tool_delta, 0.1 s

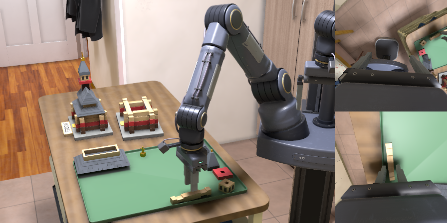R 59 782 1175, 0 100 1, -42 -1 91, 28. L 409 519 1144, 0 100 0, -97 0 25, 110. Base. Camera 838, -1 42 91, 100 1 0

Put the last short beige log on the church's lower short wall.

R500499509500500500500 L500500500500500500500 B500500500
